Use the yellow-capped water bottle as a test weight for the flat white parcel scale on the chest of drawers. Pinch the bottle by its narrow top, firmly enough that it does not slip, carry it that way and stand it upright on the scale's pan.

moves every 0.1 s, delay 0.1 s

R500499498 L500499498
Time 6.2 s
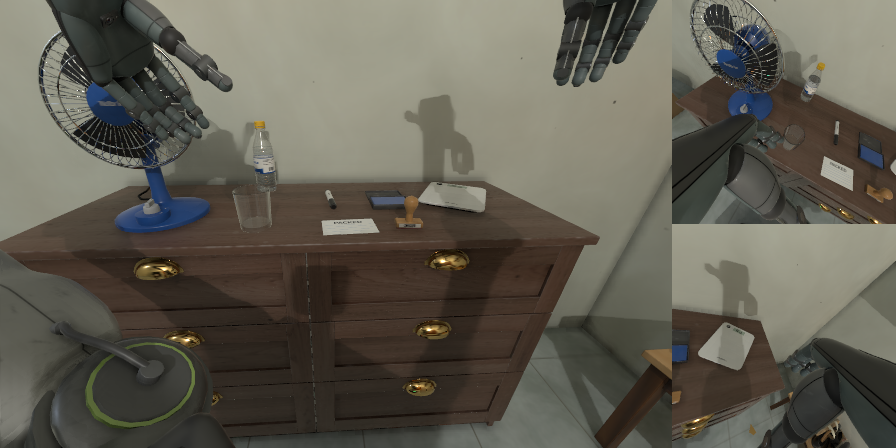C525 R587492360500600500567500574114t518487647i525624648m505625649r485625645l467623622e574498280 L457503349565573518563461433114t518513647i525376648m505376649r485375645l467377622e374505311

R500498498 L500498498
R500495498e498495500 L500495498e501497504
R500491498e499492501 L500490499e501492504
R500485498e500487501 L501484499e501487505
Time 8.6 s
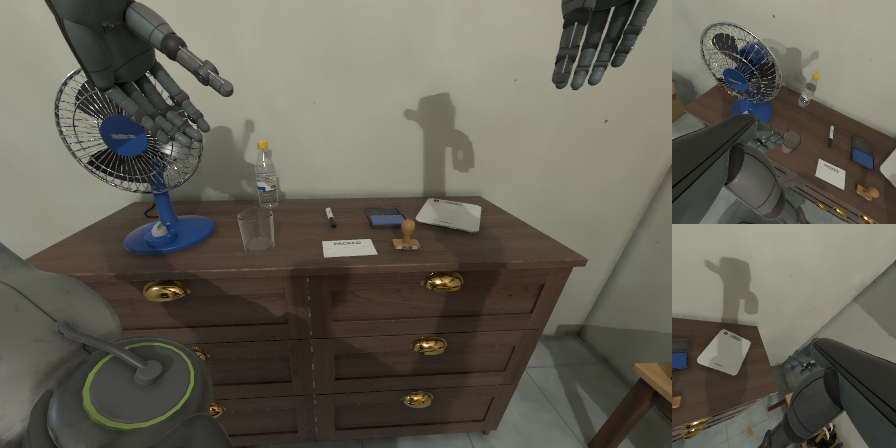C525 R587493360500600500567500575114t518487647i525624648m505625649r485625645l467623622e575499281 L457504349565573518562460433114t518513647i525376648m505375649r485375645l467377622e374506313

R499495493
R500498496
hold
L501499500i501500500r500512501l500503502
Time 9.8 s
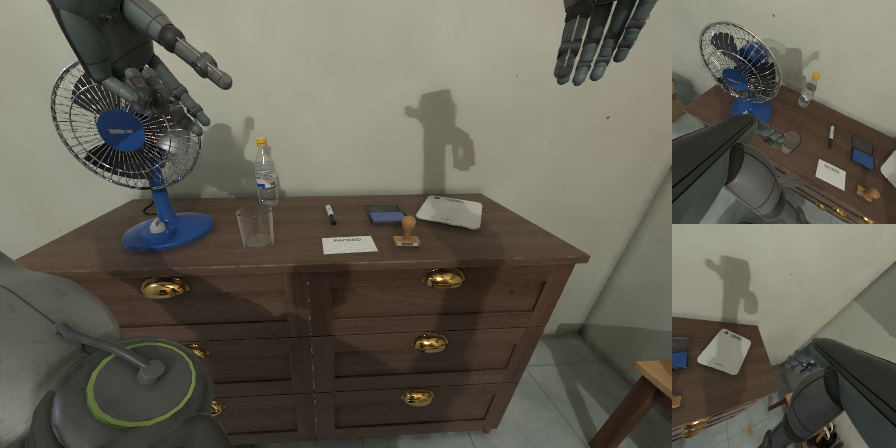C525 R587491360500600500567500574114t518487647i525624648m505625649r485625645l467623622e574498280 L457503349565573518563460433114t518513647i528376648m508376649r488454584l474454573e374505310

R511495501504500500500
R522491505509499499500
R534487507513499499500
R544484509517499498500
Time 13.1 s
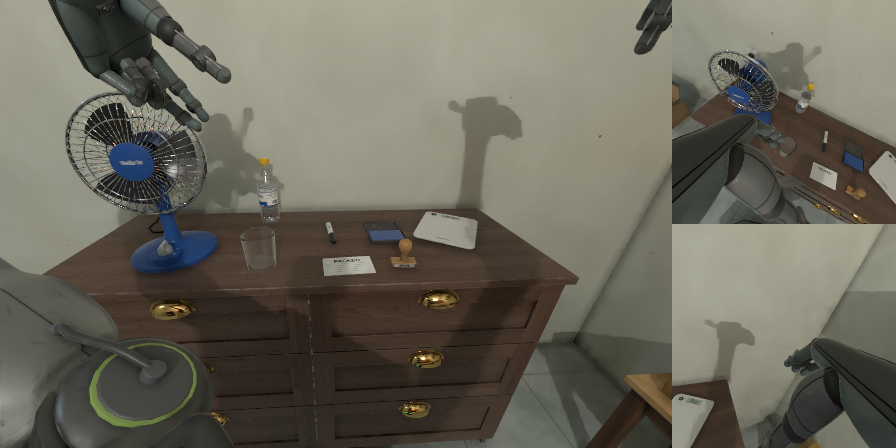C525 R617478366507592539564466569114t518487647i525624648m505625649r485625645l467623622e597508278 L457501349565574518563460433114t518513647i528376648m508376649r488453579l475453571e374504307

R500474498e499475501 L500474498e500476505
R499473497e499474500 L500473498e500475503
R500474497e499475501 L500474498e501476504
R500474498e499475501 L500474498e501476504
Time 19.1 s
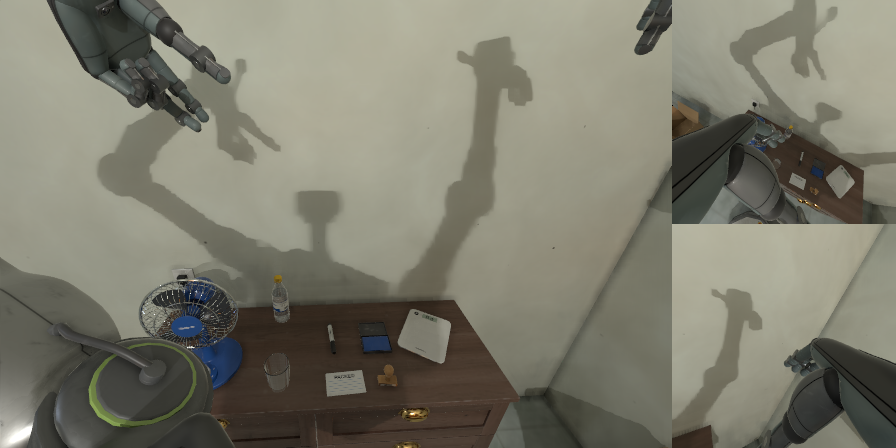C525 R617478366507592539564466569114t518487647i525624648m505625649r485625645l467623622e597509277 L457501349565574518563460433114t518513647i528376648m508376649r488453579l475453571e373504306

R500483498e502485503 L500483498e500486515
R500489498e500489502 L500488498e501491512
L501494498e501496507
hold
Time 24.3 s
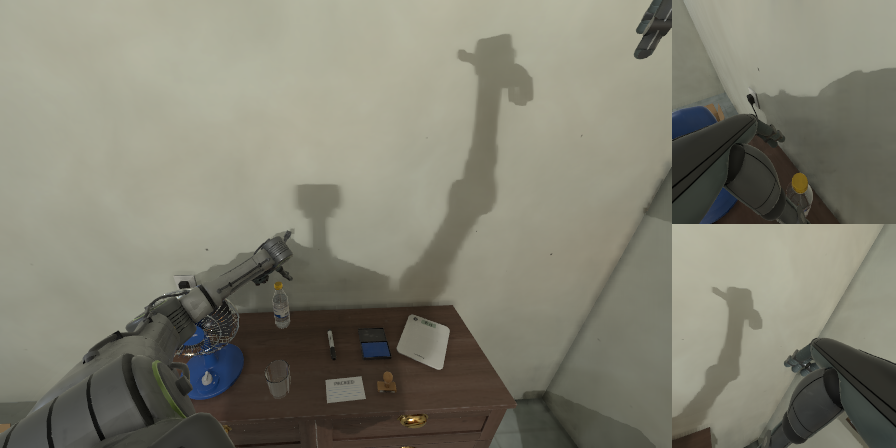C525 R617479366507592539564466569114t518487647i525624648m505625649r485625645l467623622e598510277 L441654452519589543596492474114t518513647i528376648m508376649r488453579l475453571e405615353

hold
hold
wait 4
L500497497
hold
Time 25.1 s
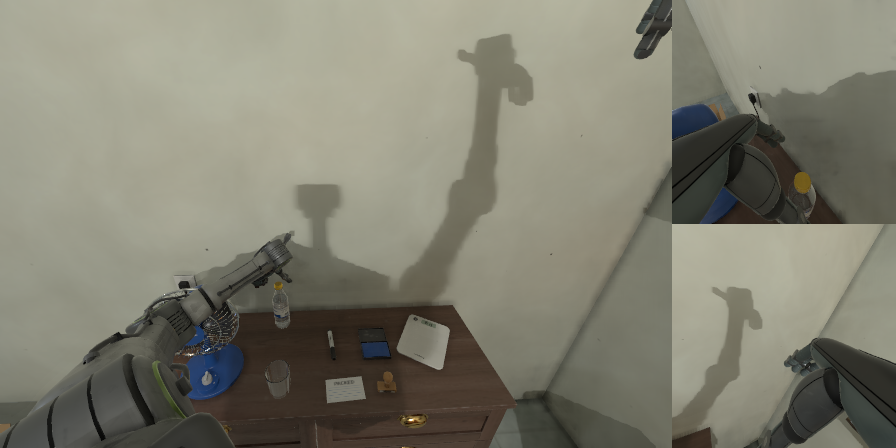C525 R617479366507592539564466569114t518487647i525624648m505625649r485625645l467623622e598510277 L440655451518589543596493474114t518513647i528376648m508376649r488453579l475453571e405616352

hold
hold
Li500501500
L502503500t500496501i500506501m500504500
L503509503t500493501i500509501m500507500
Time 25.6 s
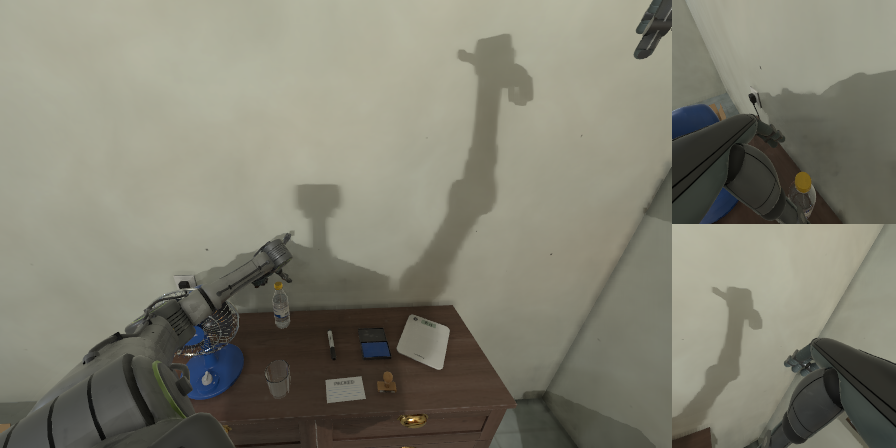C525 R617479366507592539564466569114t518487647i525624648m505625649r485625645l467623622e598510277 L440655451518589543596493475114t518513647i528377649m508376649r488453579l475453571e405616352

L505517506t500490501i500511500m500510500
L506523509t500490500i500511500m500511500
L506524510t500490500i500510500m500511500
L506522509t500490500i500510500m500511500
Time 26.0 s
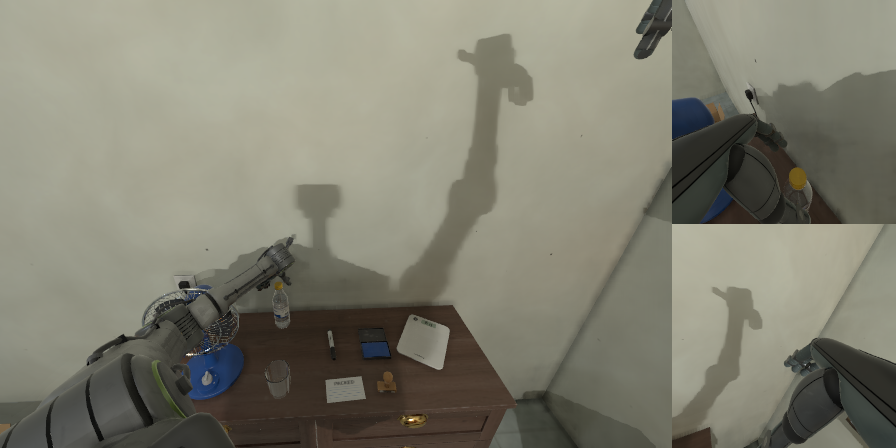C525 R617479366507592539564466569114t518487647i525624648m505625649r485625645l467623622e598510277 L442661454518589542596493474093t518501648i528391649m508388649r488453579l475453571e409619353

L504517507501500501500t500489500i500510500m500510500
L503511505t500489500i500511500m500511500
L501505502t500490500i500505500m500511500
Lt500491500i500505500m500505500
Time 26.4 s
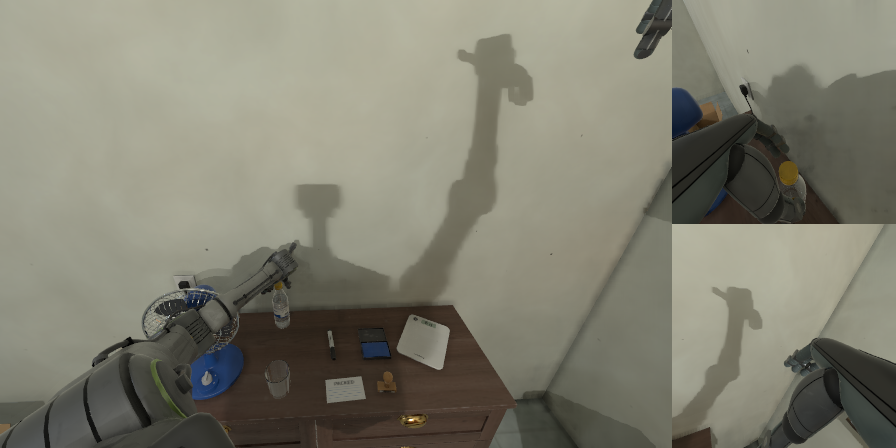C525 R617479366507592539564466569114t518487647i525624648m505625649r485625645l467623622e598510277 L443668457518589543596493474066t518487648i528404649m508402649r488453579l475453571e414624353

Lt500497500i500503500m500505500
L500499498500500500500t500498500
Lt500498500i500502500l500500499
Lt500490499i500506499m500505499r500499497l500500497
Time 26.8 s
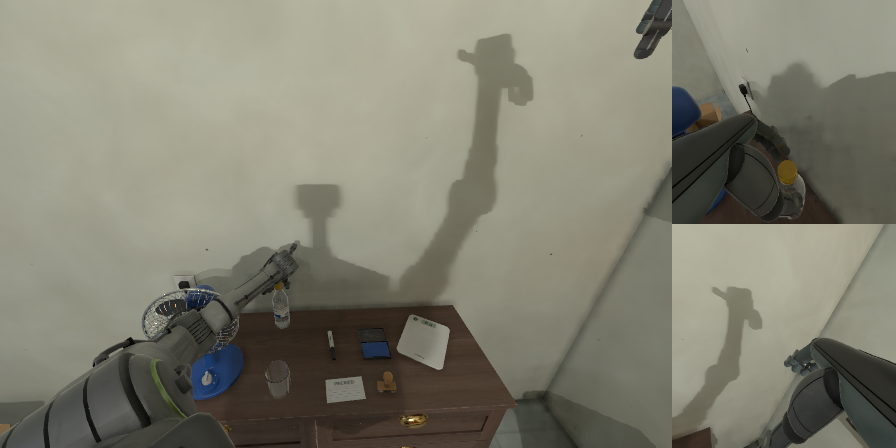C525 R617479366507592539564466569114t518487647i525624648m505625649r485625645l467623622e598510277 L443668457518589543596493474056t518482648i528408649m508408649r488453579l475453571e415624353

Lt500498500i500504500m500503500r500499500l501500500
Lt500497500i500505500m500506500l500500501
Lt500496500i500507500m500507500r500500501
Lt500492500i500510500m500510500
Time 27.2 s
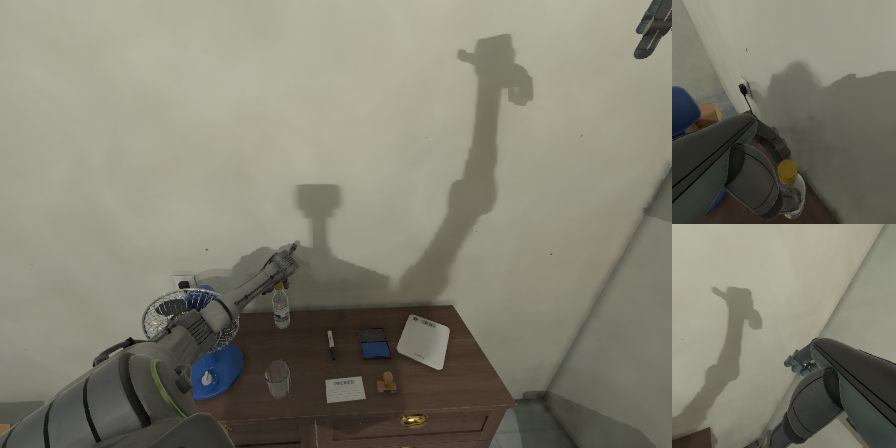C525 R617479366507592539564466569114t518487647i525624648m505625649r485625645l467623622e598510277 L443668457518589543596493474045t518477648i528414649m508414649r488452579l475453571e415624353

Lt500490500i500511500m500510500
Lt500489500i500511500m500511500
Lt500489500i500500499m500505500
Lt500499499i500502499m500500499
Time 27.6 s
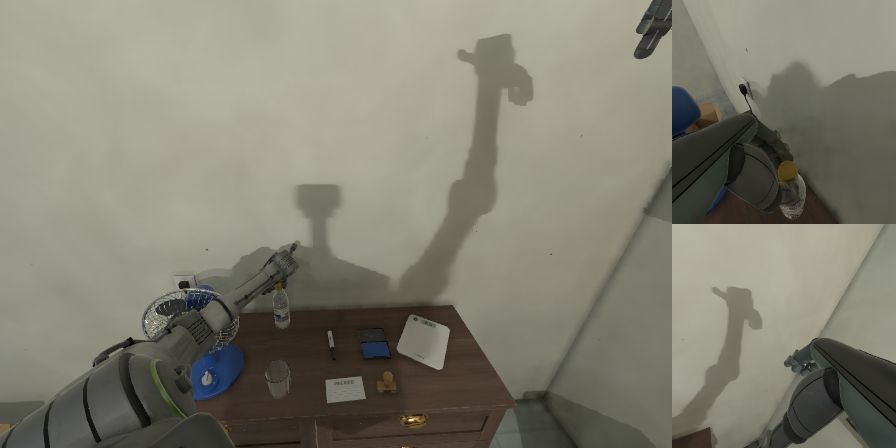C525 R617479366507592539564466569114t518487647i525624648m505625649r485625645l467623622e598510277 L443668457518589543596493474025t518468649i529424650m508425649r488452578l474453571e415624353

Lt501485495i499509497m500506497r500500498l501500498
Lt502476491i498517495m499513494r500500496l501500497
Lt502474492m499513495
Li497516495r500500496l501499497
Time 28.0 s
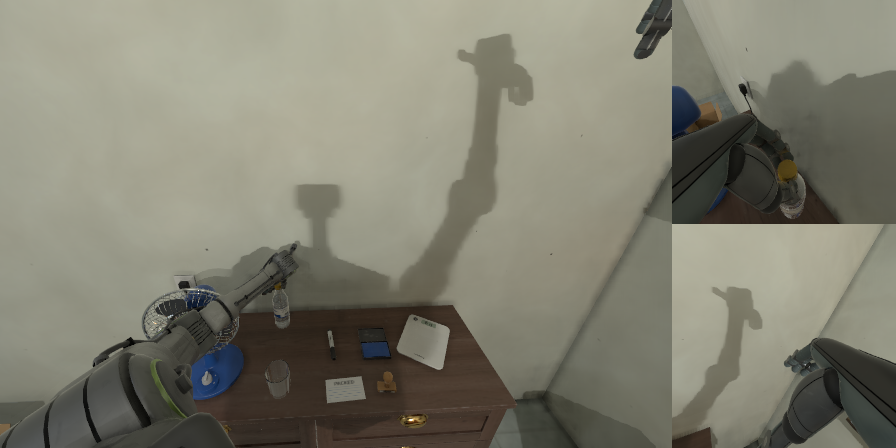C525 R617480366507592539564466569114t518487647i525624648m505625649r485625645l467623622e598510277 L443668457518589543596493474022t518465647i529424649m507426649r488452576l475453569e415624352

Lt503475492m500512495r500500497l501499497
Lr500500497l501499497
L500496498t504473491i497516495m500512495r500499497l500500497
L500490498
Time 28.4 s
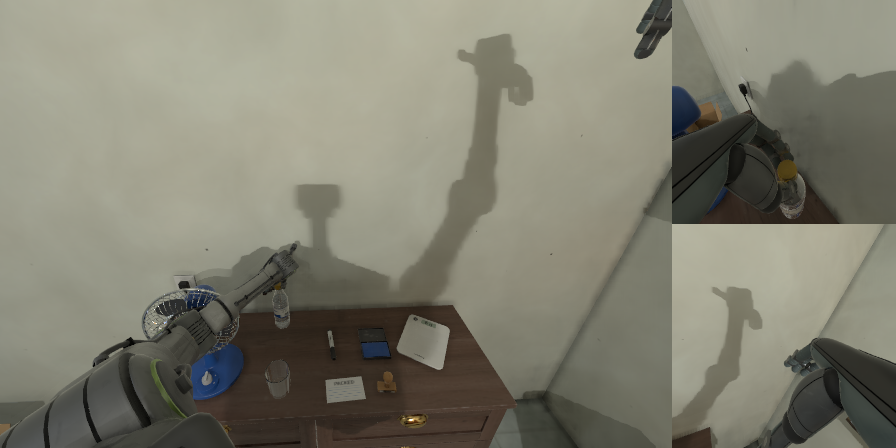C525 R617479366507592539564466569114t518487647i525624648m505625649r485625645l467623622e598510277 L443668457518589543596493474022t518465648i529425649m507426649r488452572l475452565e415624352

L500482498t504472490i497517495m499513494r500499497l500500497
L504471498t504470489i496518494m499514494r500499497
L510463496500502500500t505466487i496520493m499516493l500499498
L525460493500505500500t505464486i496521492m500517492r499499498
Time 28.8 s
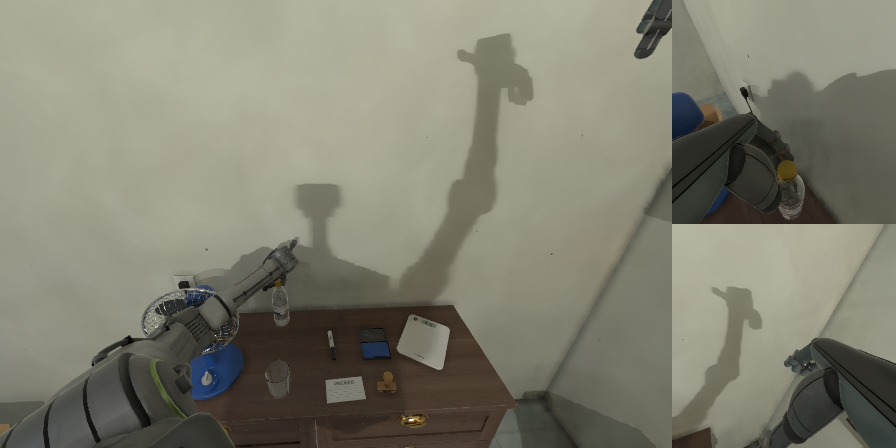C525 R617479366507592539564466569114t518487647i525624648m505625649r485625645l467623622e598509277 L444663457518589543596493474022t517465648i529425649m506426649r489451568l475452562e414622353

L539463490500508500500r499499498l500499499
L553473488500510500500r499498499l500499499
L561484486500512500500t506464485
L564491486500512500500
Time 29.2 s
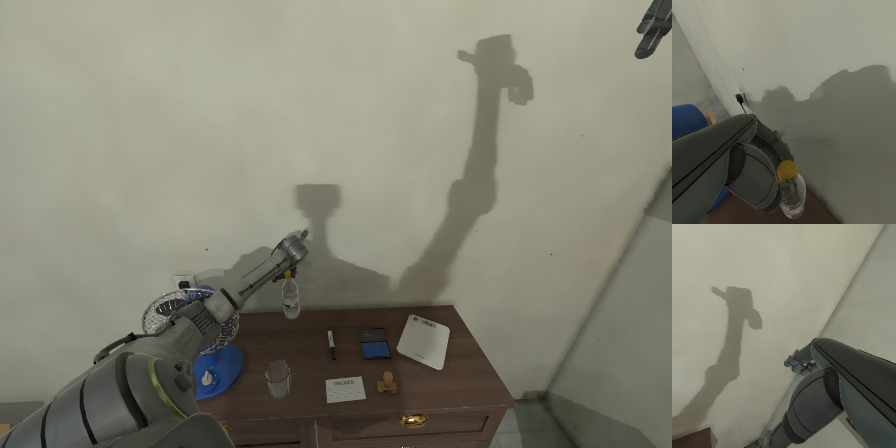C525 R617479365507592539564466569114t518487647i525624648m505625649r485625645l467623622e599510277 L457652454521589541594494465021t517465648i529425649m507426649r488449567l474451560e417620356

L565495485500513499500
L564496485500513499500
L564497485500513499500
L564496485500513500500
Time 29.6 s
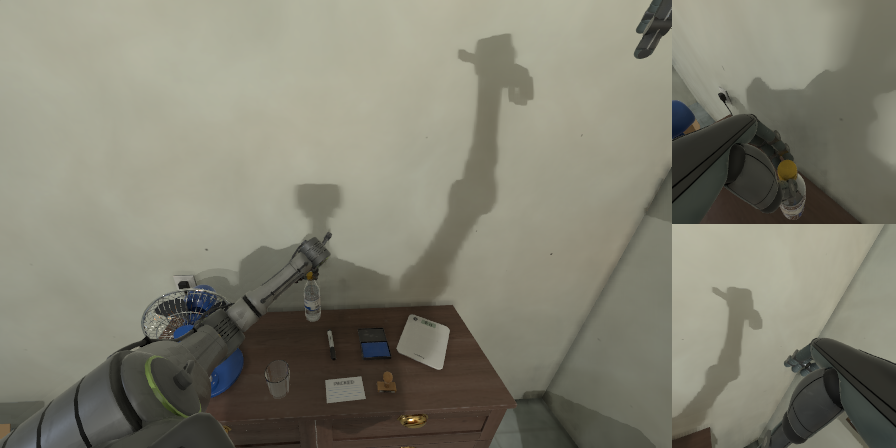C525 R616480366507592539564466569114t518487647i525624648m505625649r485625645l467623622e598509277 L480651449527589537587493452021t518465648i529425649m507426649r488449567l474451560e430627356

L564496485500513500500
L564496485501513500500
L565496486501513499500
L565497486501512499500
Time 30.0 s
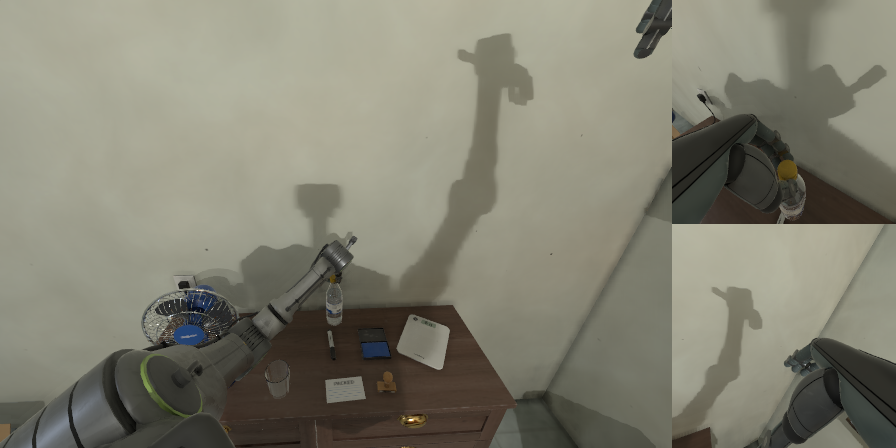C525 R616479365507592539564466569114t518487647i525624648m505625649r485625645l467623622e598509277 L502651445532589532579494439021t518465648i529425649m507426649r488449567l474451560e445633355

L564497485500512499500
L564498485500513500500
L564498485500513500500
L564498485500513500500
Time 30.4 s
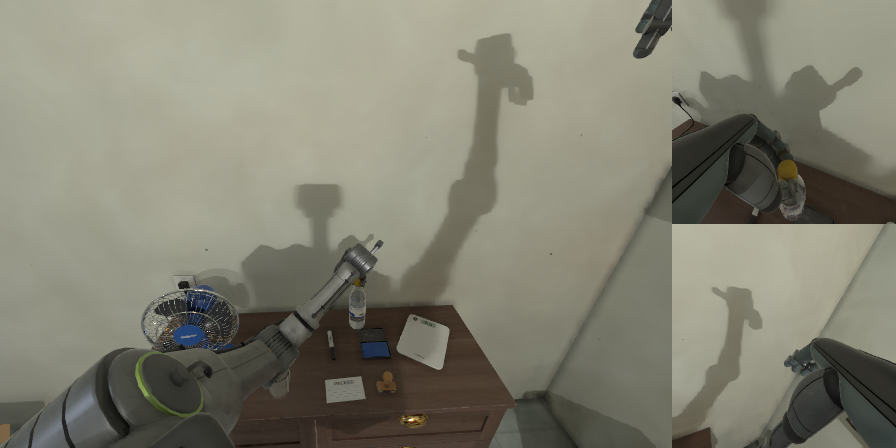C525 R616479366507592539564466569114t518487647i525624648m505625649r485625645l467623622e598509277 L524651441537589527569493428021t518465648i529425649m507426649r488449567l474451560e462637353

L565498485500513499500
L564498485501513499500
L564498486501512499500
L564498486501512500500
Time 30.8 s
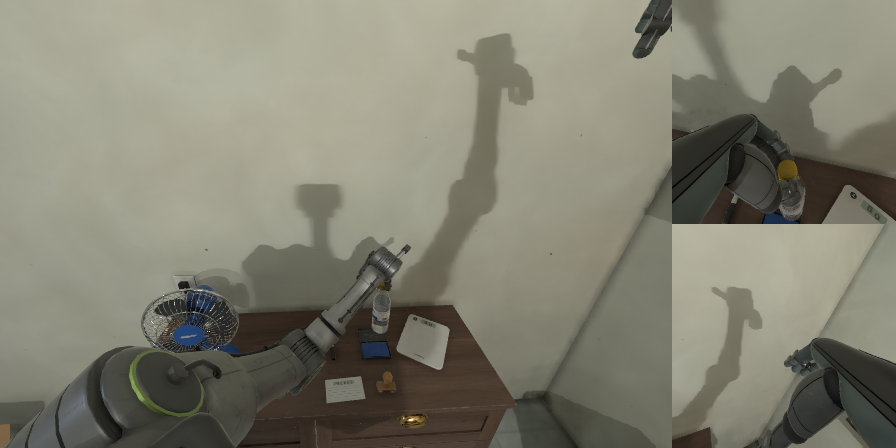C525 R616480366507592539564466569114t518487647i525624648m505625649r485625645l467623622e597509277 L546652436541589521557493418021t518465648i529425649m507426649r488449567l474451560e478637349

L564498486500512500500
L563499485500512499500
L560501486500512499500
L553505487501511499500
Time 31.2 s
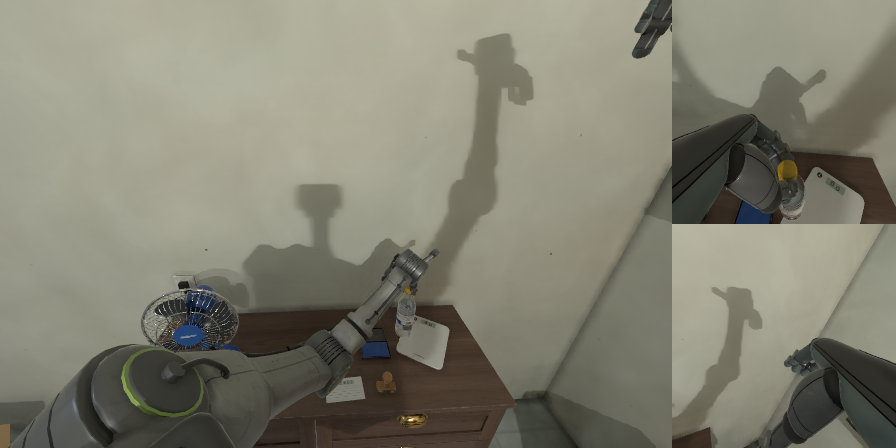C525 R616480366507592539564466569114t518487647i525624648m505625649r485625645l467623622e597509277 L569652432543589515545493411021t518465648i529425649m507426649r488449567l474451560e493634346

L545508489501509500500
L532513491501506499500
L521517494500504499500
L510517496
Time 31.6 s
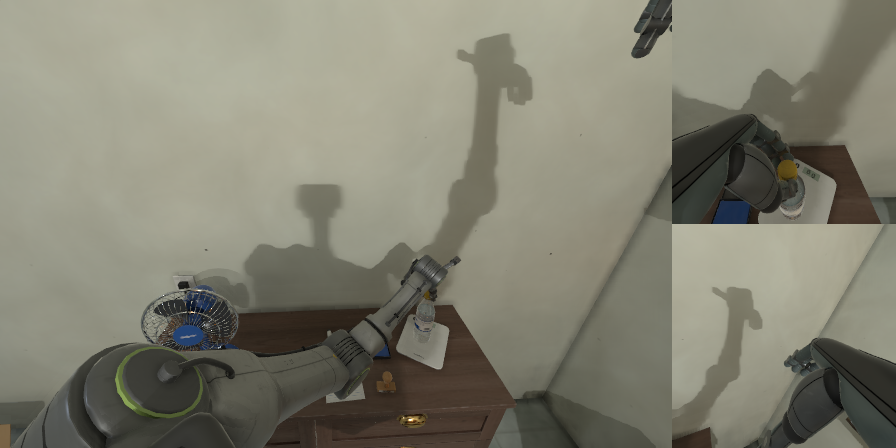C525 R616480366507592539564466569114t518487647i525624648m505625649r485625645l467623622e597509278 L584656429545589510535493407021t518465648i529425649m507426649r488449567l474451560e504631344

L503514497
L500507498
L498502498501500500500
hold
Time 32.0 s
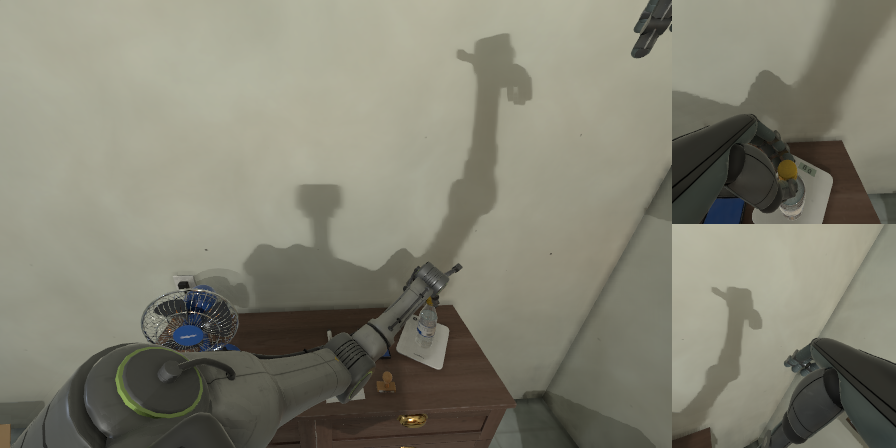C525 R616479366507592539564466569114t518487647i525624648m505625649r485625645l467623622e597509277 L586662428545589510534493406021t518465648i529425649m507426649r488449567l474451560e505631342

L499497498
hold
hold
L500500498
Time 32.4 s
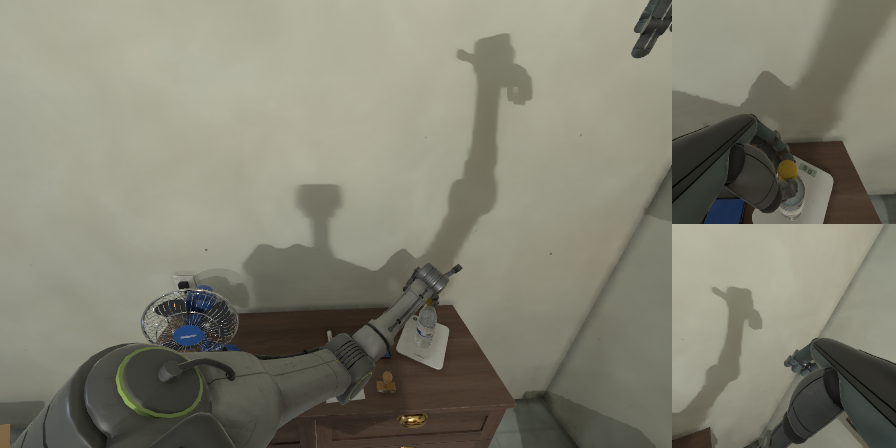C525 R616479366507592539564466569114t518487647i525624648m505625649r485625645l467623622e597509278 L585662428545589510534493406021t518465648i529425649m507426649r488449567l474451560e505631342

L499502498
L499504498
L499503498t504465486i496522492
L500502498
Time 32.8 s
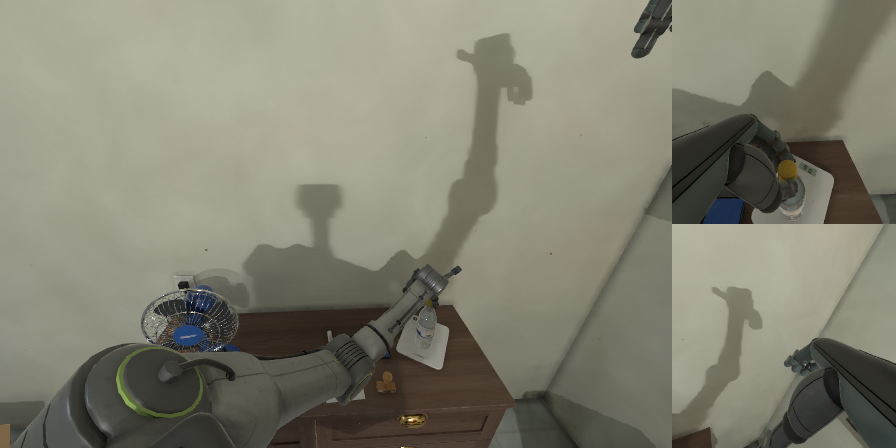C525 R616480366507592539564466569114t518487647i525624648m505625649r485625645l467623622e597509277 L585664429545589510534493406021t518465648i529425649m507426649r488449567l474451560e505632342

L500501498
hold
hold
hold
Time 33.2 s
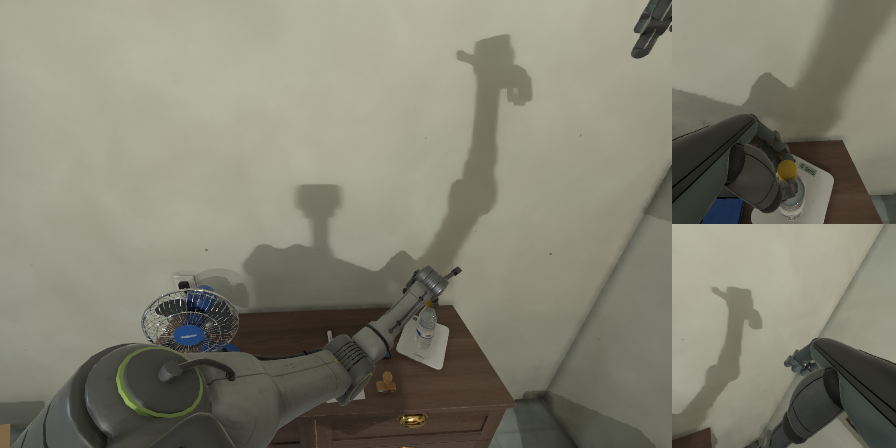C525 R616479366507592539564466569114t518487647i525624648m505625649r485625645l467623622e597509278 L586664429545589510534494406021t518465648i528425649m507426649r488449567l474451560e505632342

L500498499500500500500
hold
hold
hold
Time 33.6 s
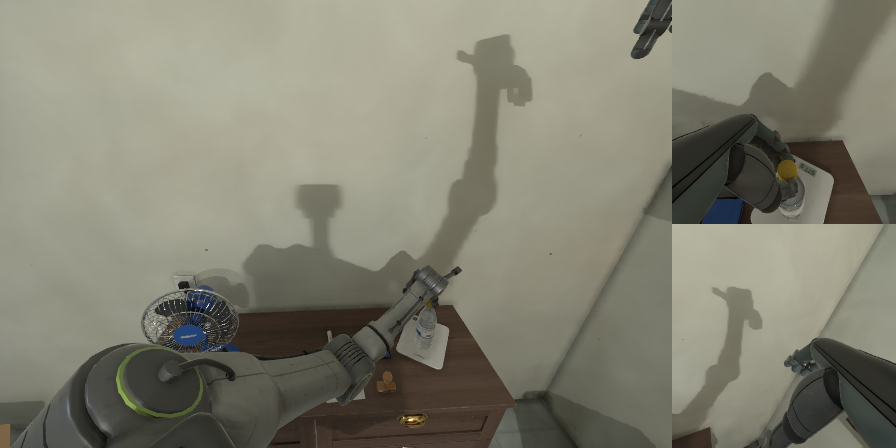C525 R616480366507592539564466569114t518487647i525624648m505625649r485625645l467623622e597509278 L586664429545589510534494406021t518465648i528425649m507426649r488449567l474451560e505632342

L499497498
hold
hold
hold
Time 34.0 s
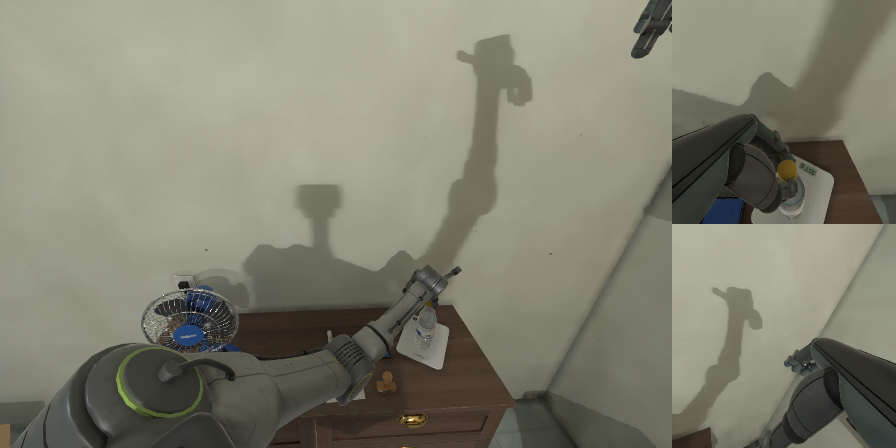C525 R616479366507592539564466569114t518487647i525624648m505625649r485625645l467623622e597509278 L585664429545589510534493406021t518465648i528425649m507426649r488449567l474451560e505632342

hold
hold
hold
hold
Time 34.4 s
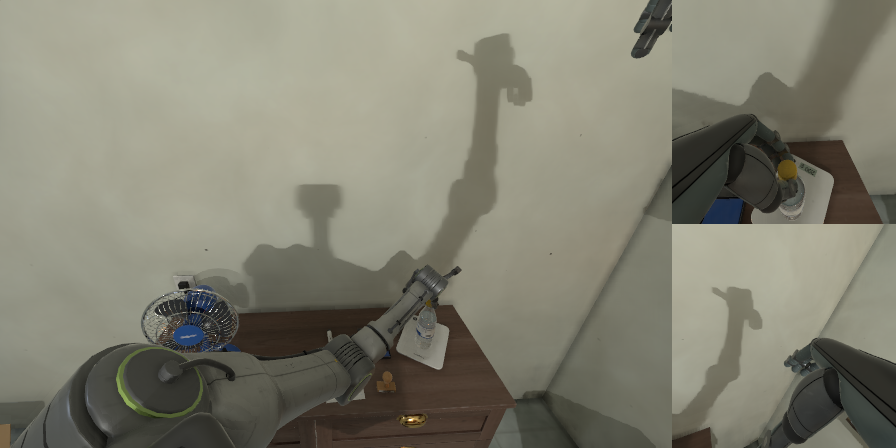C525 R616479366507592539564466569114t518487647i525624648m505625649r485625645l467623622e597509278 L585664429545589510534493406021t518465648i528425649m507426649r488449567l474451560e505632342

hold
L500500498t502480494i498513496m500509496
L500502498t500498500i500501500m500501500
Lt500501500i500499500m500499500
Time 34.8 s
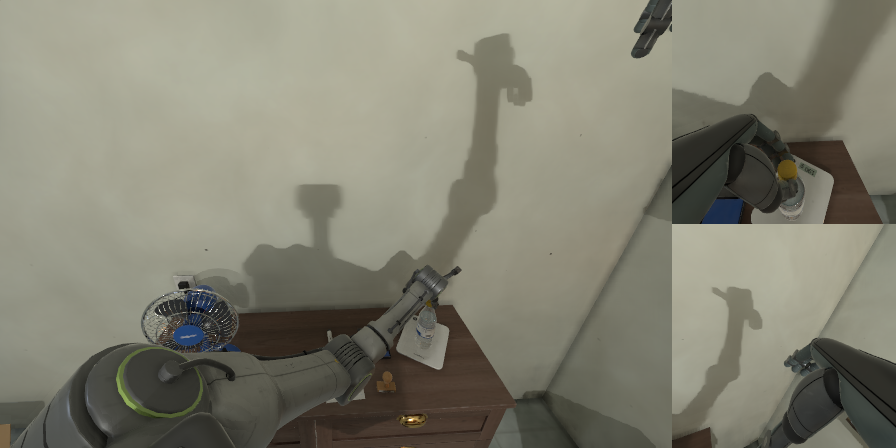C525 R616479366507592539564466569114t518487647i525624648m505625649r485625645l467623622e597509278 L585664429545588510534494406022t518465648i528424650m507426649r488449567l474451560e505632342

hold
Lt500500499i500499500m500499500
Lm500499500
Lt500503500i500496500m500495500
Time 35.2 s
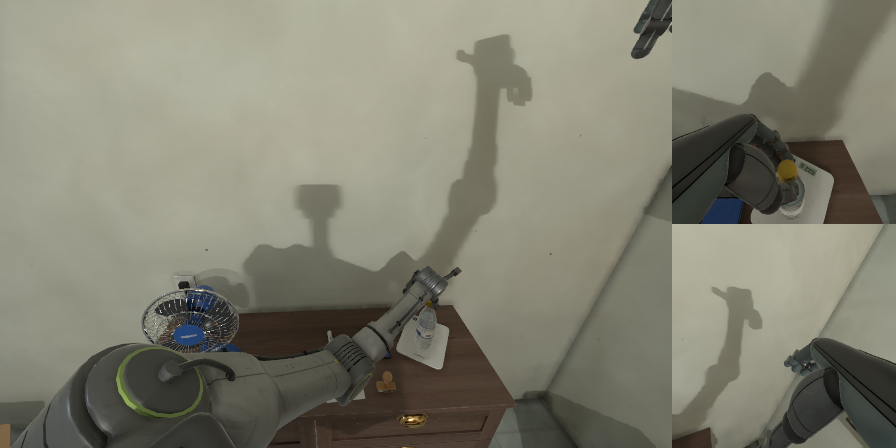C525 R616479366507592539564466569114t518487647i525624648m505625649r485625645l467623622e597509278 L586664429545589510534494406026t518468648i528423650m507425649r488449567l474451560e505632342

L500499498t500507500i500493499m500491500r500503503l501502504
Lt499511500i500491499m500489500r500502504l500502504
L499497498t499512500i500490500m500489500r500502508l501502507
L497491497t500510500i500489500m500489500
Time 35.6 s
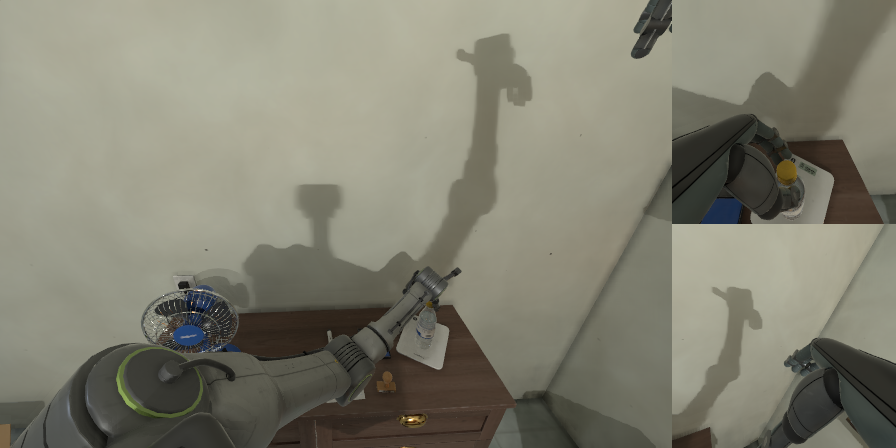C525 R616479366507592539564466569114t518487647i525624648m505625649r485625645l467623622e597509278 L585665429545589510534494406044t518476648i528415649m507415649r488451570l474453564e505632342

L493484497t500505500
L488472496r500500502l500500502
L483461495r500500502l500500502
L479452494r500500502
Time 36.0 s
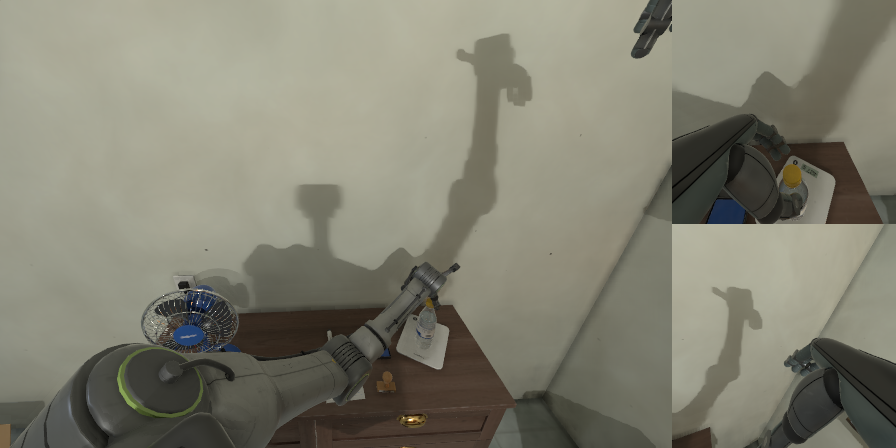C525 R616479366507592539564466569114t518487647i525624648m505625649r485625645l467623622e597509278 L583659428545588511534494406060t518483648i528405649m507406649r488452576l474453569e503633342

L477448493r500500502l501500502
L478451493r500501502
L481457494
L486468495
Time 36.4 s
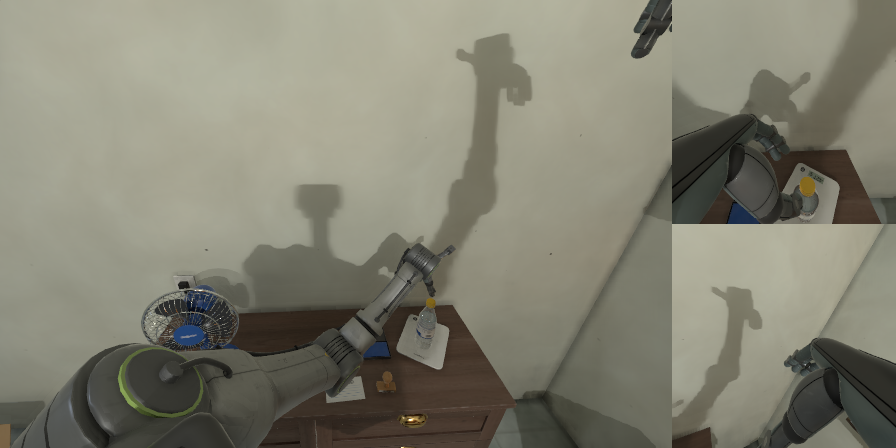C525 R616479366507592539564466569114t518487647i525624648m505625649r485625645l467623622e597509278 L575642426546588511534494406060t517483648i528405649m507405649r488452579l475453571e499632346

L490477496
L495487497
hold
L499496498
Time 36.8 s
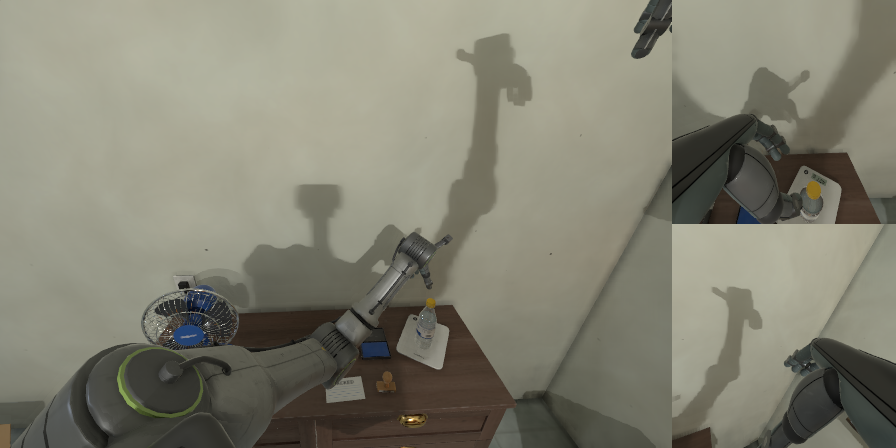C525 R616479366507592539564466569114t518487647i525624648m505625649r485625645l467623622e597509278 L572635426545588511534494406060t517483648i528405649m507405649r488452579l475453571e497630349

hold
L500498498
hold
hold
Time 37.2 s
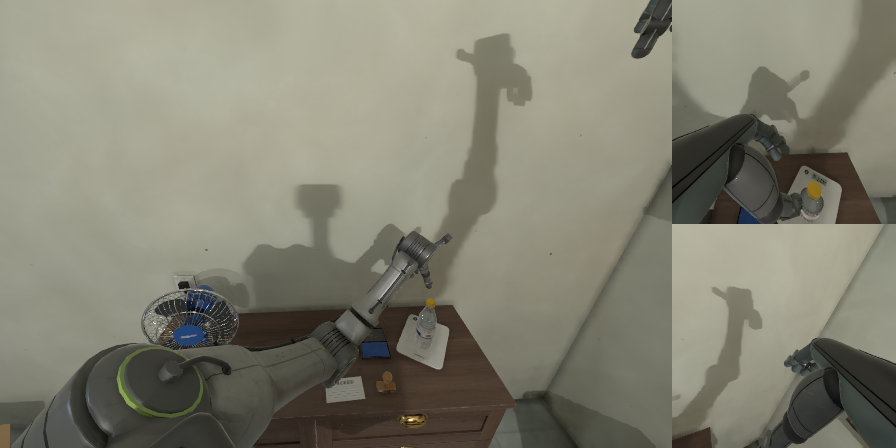C525 R616479366507592539564466569114t518487647i525624648m505625649r485625645l467623622e597509278 L572635426545589510534494406060t517483648i528405649m507405649r488452579l475453571e497630349

hold
hold
hold
hold
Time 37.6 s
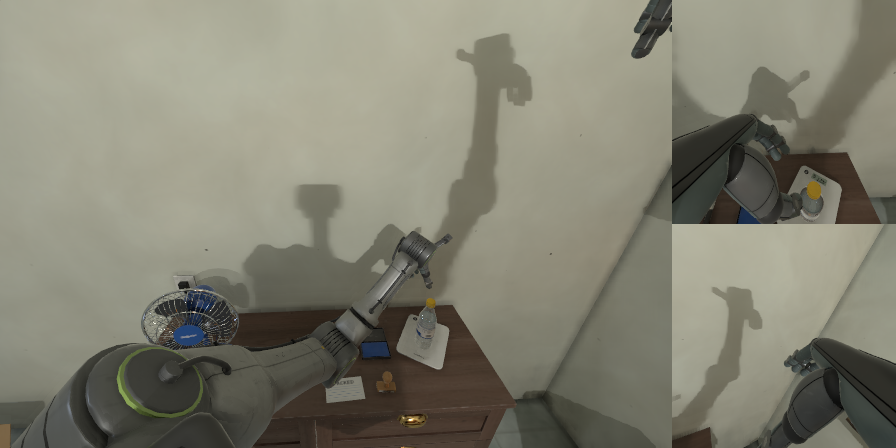C525 R616479366507592539564466569114t518487647i525624648m505625649r485625645l467623622e597509278 L572635426545589510534494406060t517483648i528405649m507405649r488452579l475453571e497630349

hold
hold
hold
hold
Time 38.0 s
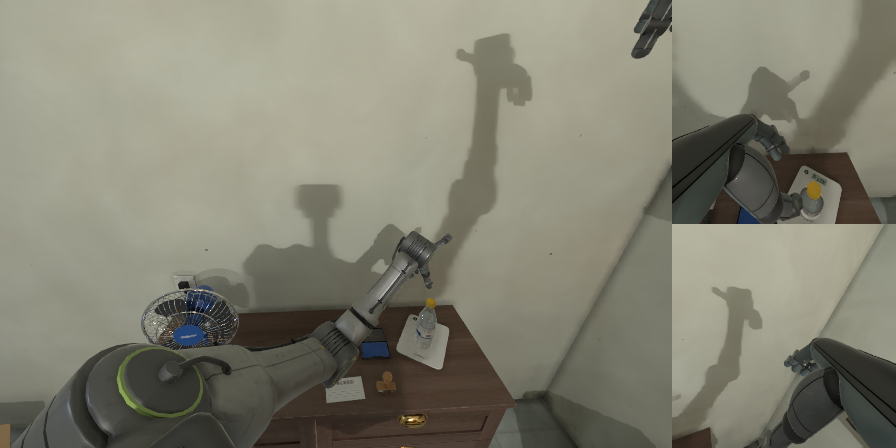C525 R616479366507592539564466569114t518487647i525624648m505625649r485625645l467623622e597509278 L572635426545589510534494406060t517483648i528405649m507405649r488452579l475453571e497630349

done
